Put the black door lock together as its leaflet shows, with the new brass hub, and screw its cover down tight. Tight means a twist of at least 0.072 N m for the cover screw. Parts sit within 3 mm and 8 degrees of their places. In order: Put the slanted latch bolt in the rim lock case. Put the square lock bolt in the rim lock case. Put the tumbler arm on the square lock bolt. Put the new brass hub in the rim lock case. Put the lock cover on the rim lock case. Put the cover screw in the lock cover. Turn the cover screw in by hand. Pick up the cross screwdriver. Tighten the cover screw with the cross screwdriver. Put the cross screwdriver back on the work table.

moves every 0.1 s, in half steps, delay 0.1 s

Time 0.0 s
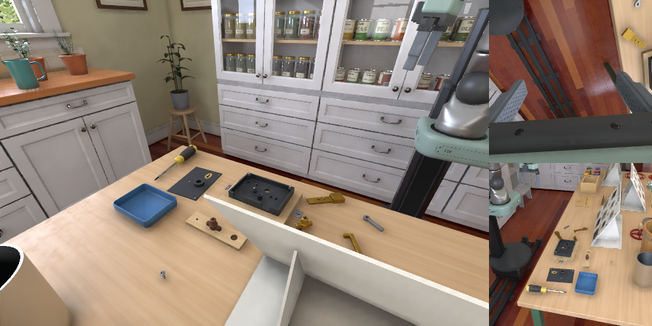C531 R602520394492600505427497431110e683452438

hold
R500504500
R500516500e500516500
R500532500e500534500
R500544500e500544500
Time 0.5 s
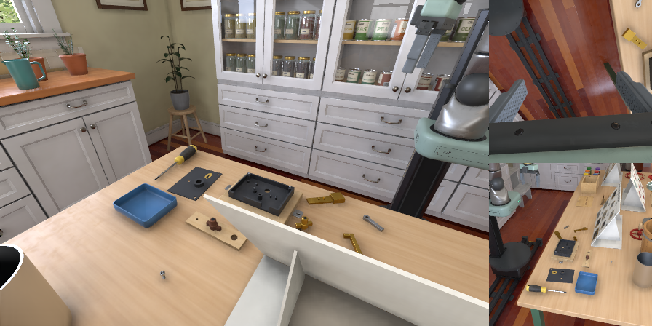C531 R602523394492600505427497431110e683453438

R500552500e500544500
R500552500e500542500
R500542500e500540500
R500538500e500540500
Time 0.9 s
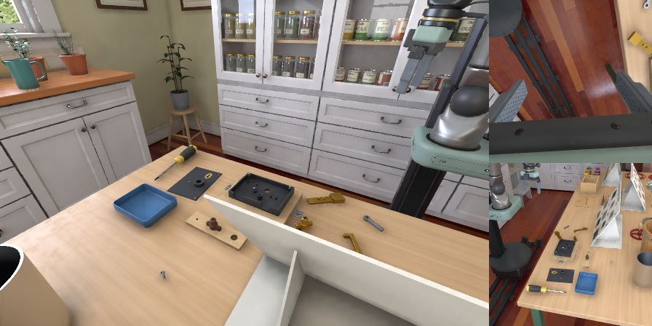C531 R602534394492600505427497431110e683463438

R500538500e500540500
R500540500e500540500
R500538500e500540500
R500530500e500540500
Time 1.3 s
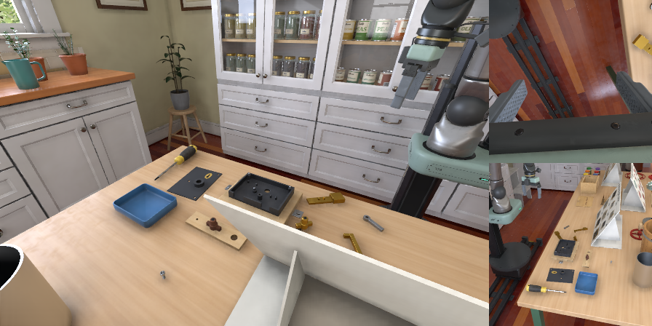C531 R602543394492600505427497431110e683471438

R500516500e501530501
hold
hold
R500502500
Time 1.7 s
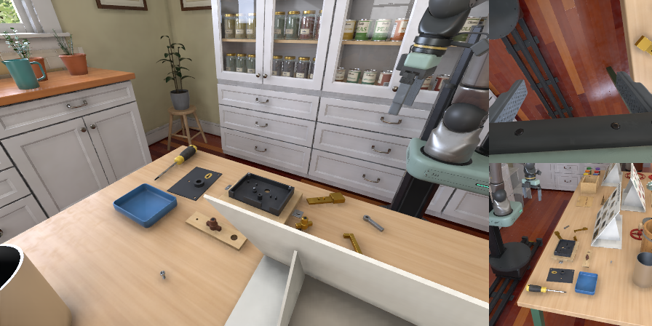C531 R602545394492600504427497431110e683478438

hold
hold
B500498500
B500492500
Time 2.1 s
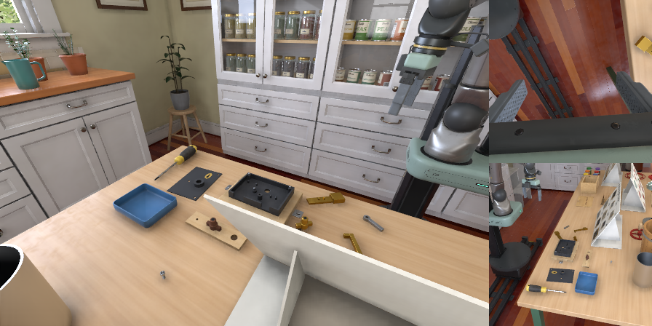C531 R602546394492600505427497431110e683477438

B500484500
B500476500
B500469500
B500462500
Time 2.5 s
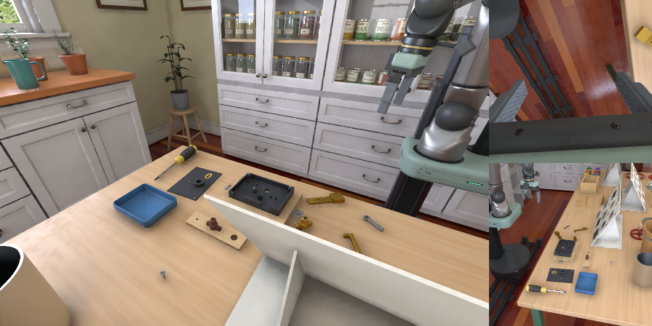C531 R595546398492600505427497431110e678477441

B500456500
B500450500
B500444500
B500440500
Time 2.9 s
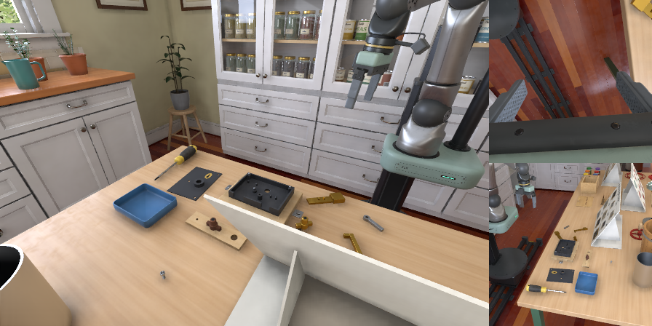C531 R577546409492600505427497431110e662477451

B500436500
B500433500
B499431500
B499430500
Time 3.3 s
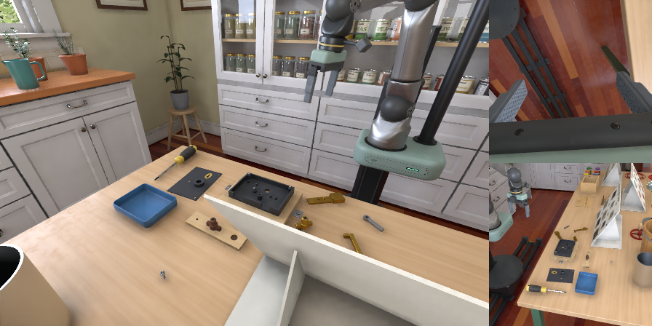C531 R553546424492600505427497431110e638477465

B500430500
B500430500
B500431500
B500434500
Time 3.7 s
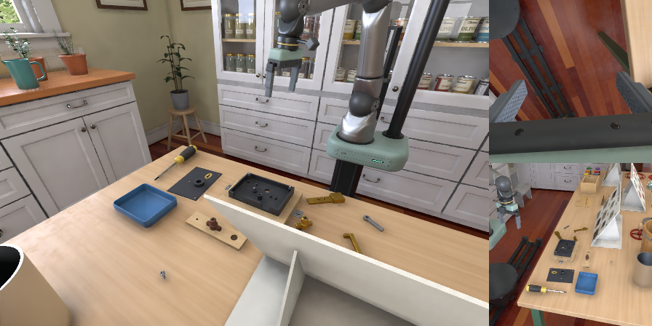C531 R527546440492600504427497431110e612477482

B500437500
B500440500
B500445500
B500450500
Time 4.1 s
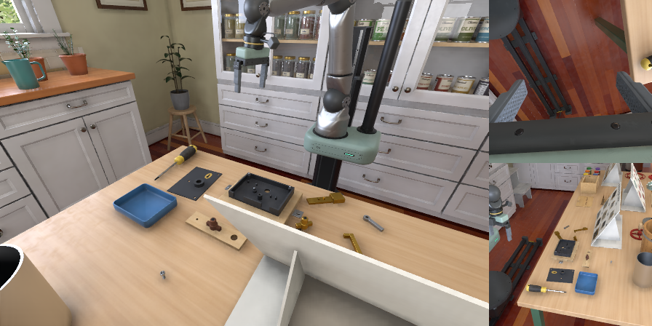C531 R503546454492600504427497431110e588477497

B500456500
B500463500
B500470500
B500477500
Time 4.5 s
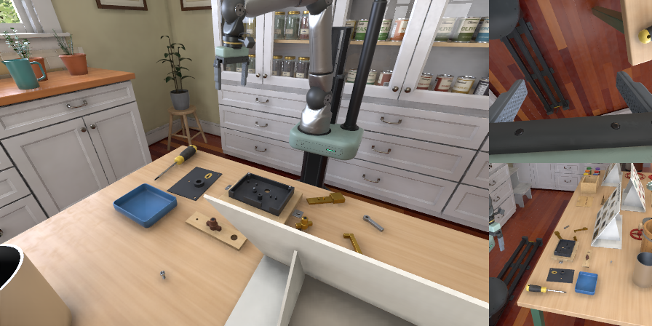C531 R487546464492600504427497431110e571477507

B500484500
B500492500
hold
hold
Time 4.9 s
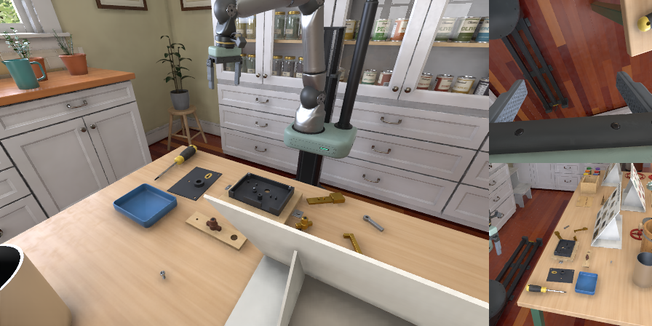C531 R482546467492600504427497431110e564477511

R508504485497502500460
R517508469496504499460
R527512446494508500460
R535516427492510501462
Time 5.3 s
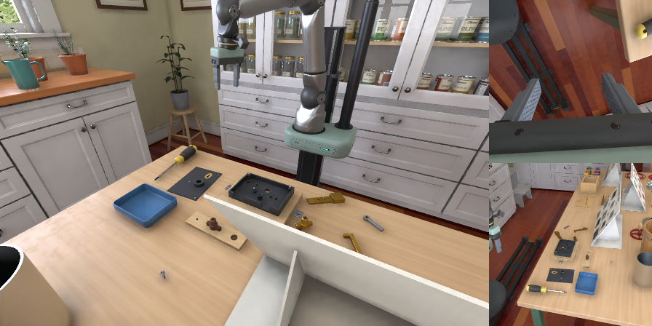C531 R485547462492600503426496433065e565477510

R547520408487512499500
R553522398486514498500
R556524392486516498500
R554526391486516498500
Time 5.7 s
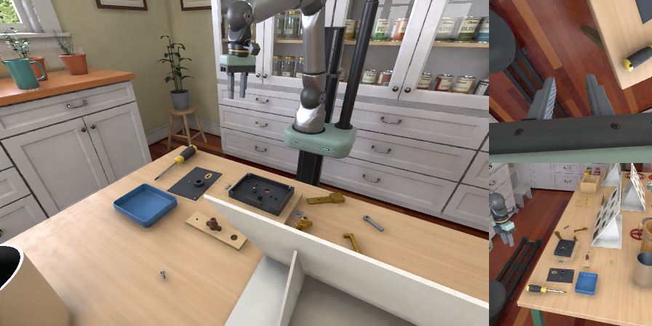C531 R495551441493600494419491442036e564478507

R554526391487516497500
R556524392486514495500
R556522392484514497500
R556522392484516497500
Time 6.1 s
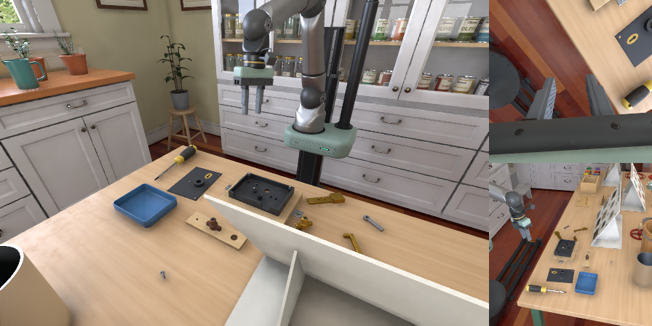C531 R507557417494599485413487453036e562480500

R554524391486516495500
R553524392486514495500
R556524392486514495500
R556524392486514495500
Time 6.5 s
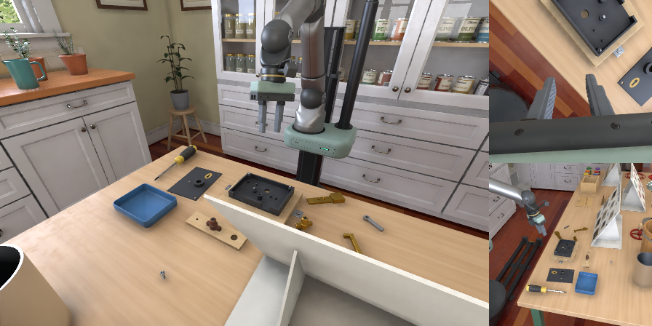C531 R519562393495597476408486465036e560483489

R554524391486514495500
R553524392484516494500
R556522392484516494500
R556522392485514492500
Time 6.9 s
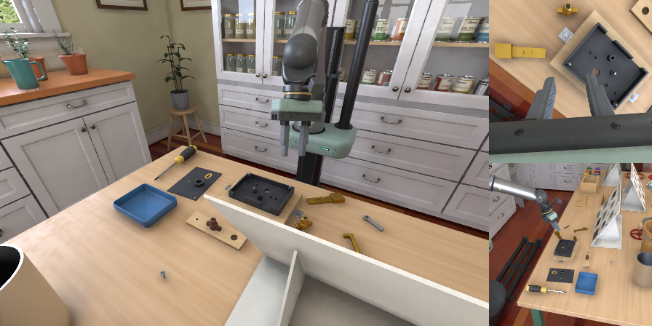C531 R532567369495594466403487477036e559490476

R554524391485514492500
R552524391487514494500
R553522392487514494500
R552524393485514492500
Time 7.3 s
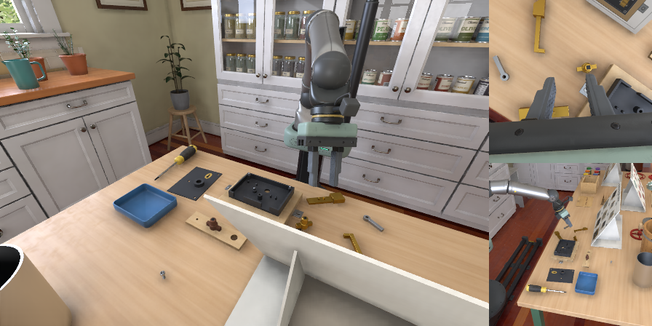C531 R544573345497591458401491489036e561500460

R549528396484514491500
R545534404485512492500
R536546423485512492500
R524554446487512494500
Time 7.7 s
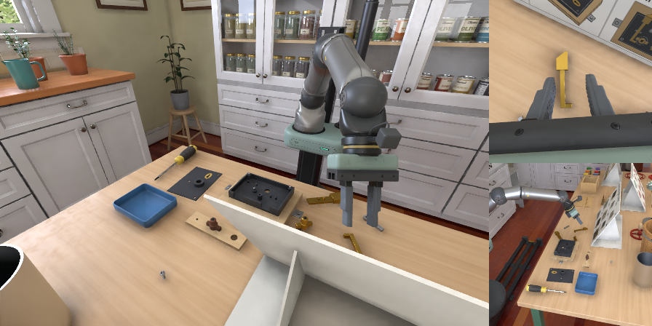C531 R555579324498586449400497500036e566516444

R510548474490508496500
R502536491
R499518499
hold
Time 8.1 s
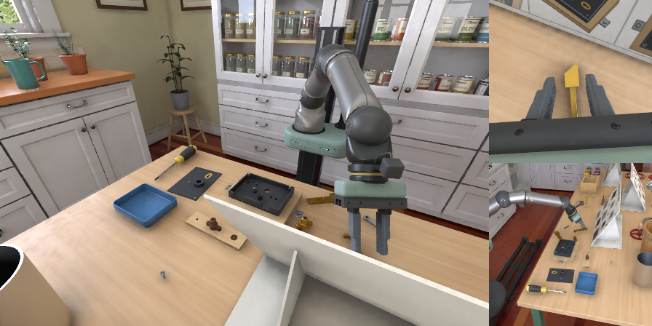C531 R557589318497583444400500505036e568523440

hold
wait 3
R499500501
hold
hold
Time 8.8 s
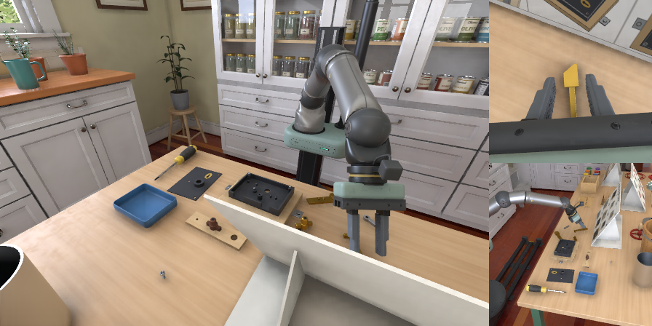C531 R557589319497583444400500505036e568523439

R499498499
hold
hold
R501514501
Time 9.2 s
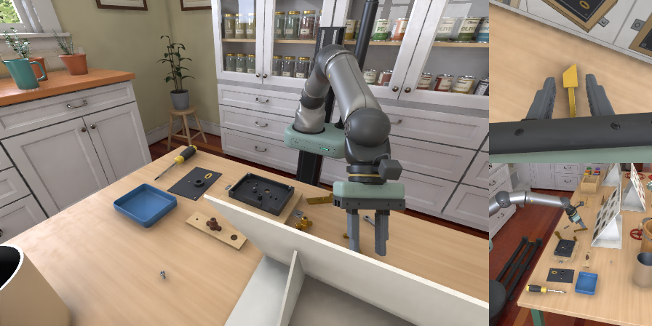C531 R557589318497583444400500505036e568523439

R501528501499500499500
R500532500
R500526500
R500514500
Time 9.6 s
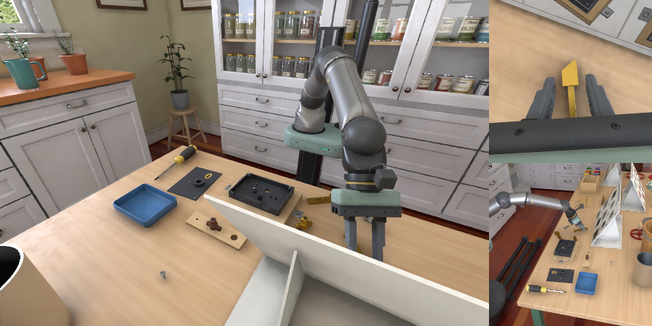C531 R557594318498583444400500505036e567524439

hold
hold
R500500500500500500464
hold
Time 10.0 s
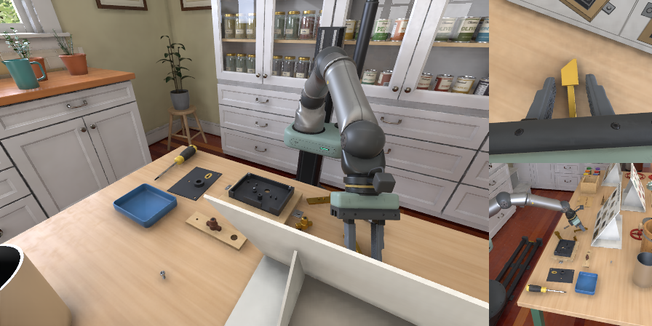C531 R557595319498583444400500505036e567524439

hold
hold
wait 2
R500486500
R500470500
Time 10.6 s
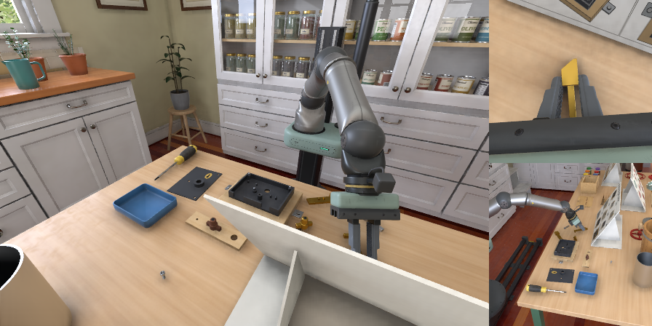C531 R557595319498583444400500505019e567524439

R495448503503506500500
R485436511503514500500
R462434531503522500500
R438444552503526500500
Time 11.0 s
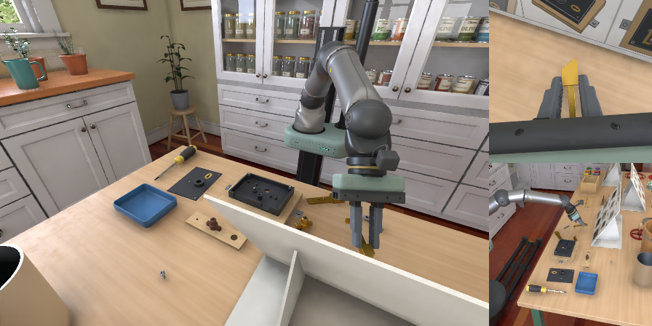C531 R555584320494583445401500512019e569521441

R420468566500526500500
R412486572500524500500
R411496573501524501500
R411500573501524501500
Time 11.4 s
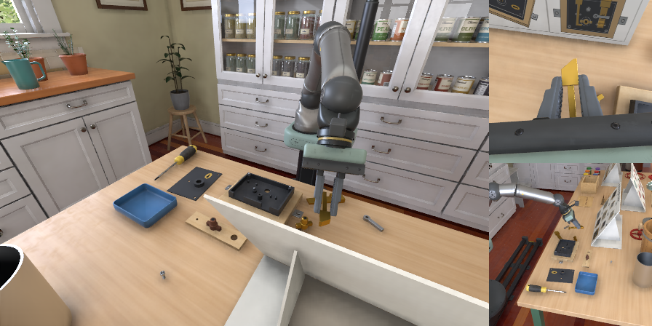C531 R537577335483584448405500531019e567508450

R415504572500522500500
R418508569500522500500
R432516555499520501500
R451526540499518501500
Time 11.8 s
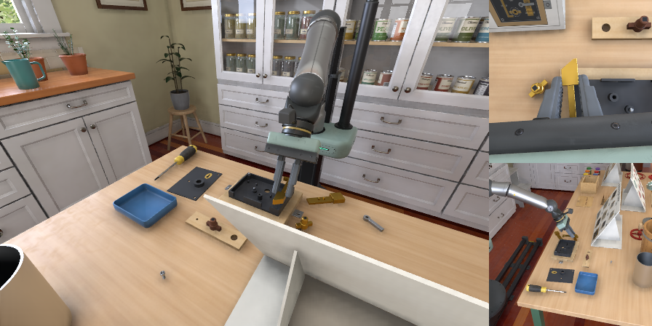C531 R519579350474583451411500546019e564501458

R473532521
R492528506500504500500
R500518500
hold
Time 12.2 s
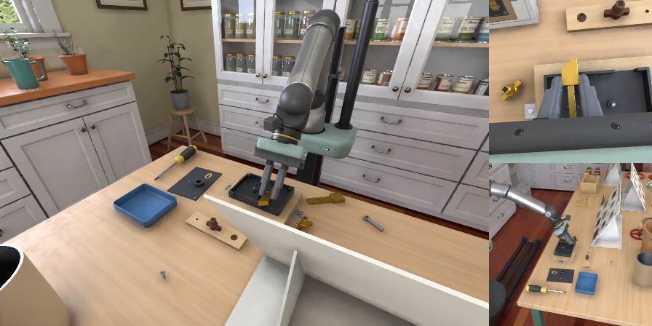C531 R514585354471583453415500552019e564500459

hold
R500498500
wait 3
R500504500
R500510500499500501500
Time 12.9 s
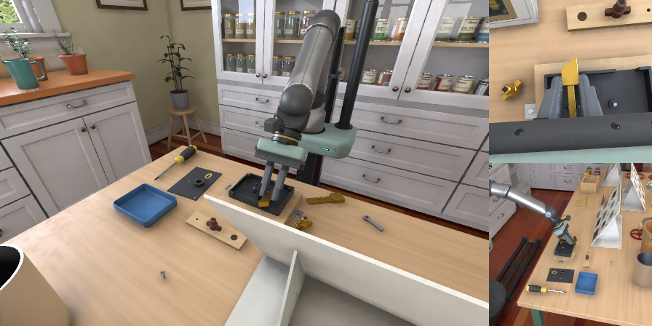C531 R514585354471583452415500552019e564501458

R500512500
R501512501
R500514500
R500512500
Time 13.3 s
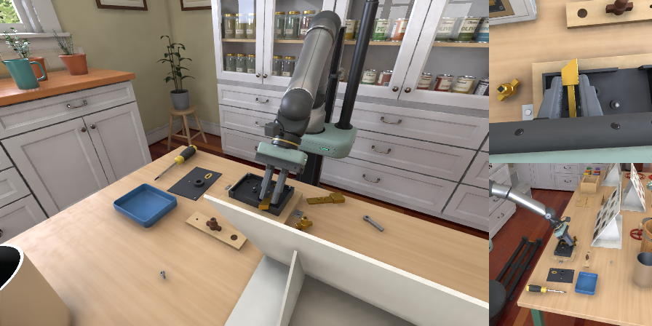C531 R514588354470583452415500552019e564501458

R500506500
hold
R500500500
hold
R500500500500500500510
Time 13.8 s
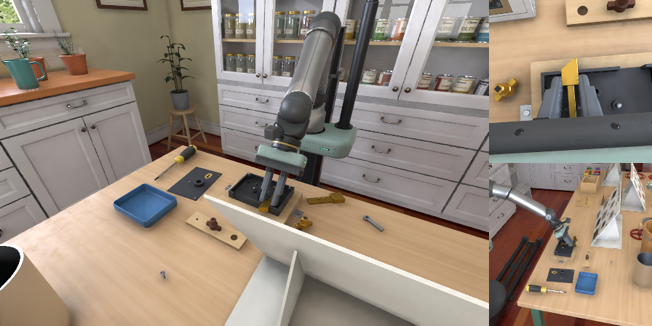C531 R514589354470583452415500552019e564502457

R500500500500500500504
hold
hold
hold
